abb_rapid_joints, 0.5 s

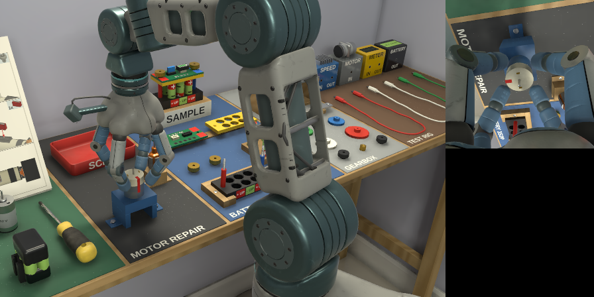R joints -17 14 11 102 0 66 61, 582 65 94, 0 0 -100, 53 -85 0, 47, tips 0 -33 157, 33 0 158, 0 33 158, -33 0 158. Torso joints 477. Base. Camera -145 541 639, 63 -60 -49, -67 -74 5
MoveAbsJ [-16.7,14.2,11.3,102.3,-0.4,66.5,61.0], vmax, fine, tool0;
g_MoveTo 46.6;
Set_thumb [0.0,-33.0,157.2];
Set_index [32.7,0.0,157.6];
Set_middle [0.0,32.7,157.6];
Set_ring [-32.7,0.0,157.6];
Set_torso [477.4];
Set_base [0.0,0.0,0.0];

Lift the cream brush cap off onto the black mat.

MoveAbsJ [-16.7,14.3,11.2,102.6,-0.5,66.2,61.1], vmax, fine, tool0;
g_MoveTo 37.0;
Set_thumb [0.0,-29.0,157.2];
Set_index [27.8,0.0,157.6];
Set_middle [0.0,27.7,157.6];
Set_ring [-27.7,0.0,157.6];
